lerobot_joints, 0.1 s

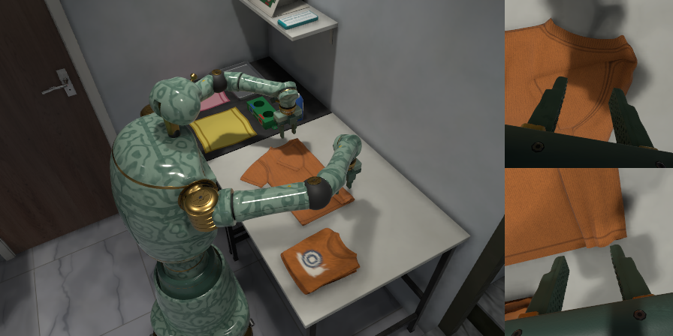R joints 105 27 -106 69 -109 93 -77, 613 -196 891, 0 0 -100, 100 0 0, 46. L joints 101 28 -96 75 -121 102 105, 594 175 900, 0 1 -100, 100 0 0, 46. Torso joints 262. Base. Camera -41 -961 1990, 26 66 -70, 89 -44 -8
{"right_j1.pos": 105.2, "right_j2.pos": 26.8, "right_j3.pos": -106.1, "right_j4.pos": 68.8, "right_j5.pos": -109.3, "right_j6.pos": 93.4, "right_j7.pos": -77.2, "right_grip.pos": 41, "left_j1.pos": 100.6, "left_j2.pos": 28.0, "left_j3.pos": -95.5, "left_j4.pos": 74.8, "left_j5.pos": -120.7, "left_j6.pos": 102.4, "left_j7.pos": 104.7, "left_grip.pos": 42, "t1.pos": 261.8, "forward.pos": 0.0, "left.pos": 0.0, "turn_left.pos": 0.0}

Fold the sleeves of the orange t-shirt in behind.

{"right_j1.pos": 106.8, "right_j2.pos": 30.9, "right_j3.pos": -106.1, "right_j4.pos": 78.2, "right_j5.pos": -110.4, "right_j6.pos": 93.6, "right_j7.pos": -72.0, "right_grip.pos": 41, "left_j1.pos": 101.5, "left_j2.pos": 31.7, "left_j3.pos": -94.9, "left_j4.pos": 85.7, "left_j5.pos": -121.4, "left_j6.pos": 104.0, "left_j7.pos": 111.0, "left_grip.pos": 42, "t1.pos": 261.8, "forward.pos": 0.0, "left.pos": 0.0, "turn_left.pos": 0.0}
